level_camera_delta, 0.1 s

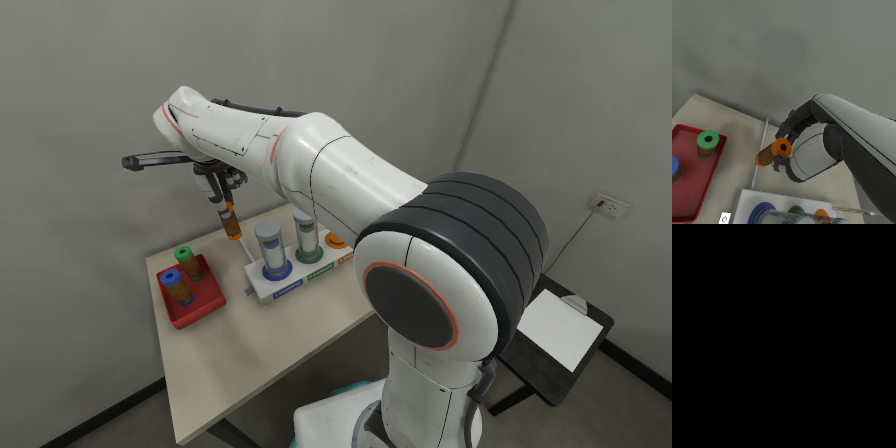R -288 405 516, 1 100 0, -36 0 93, 29, tips 20 43 176, 34 94 178, 8 93 178, -15 61 80, -31 59 72. Camera 609, 0 67 74, 100 0 0

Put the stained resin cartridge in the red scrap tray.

R475511454499502501485t504537486i497480494m500482492r500500500l501499500
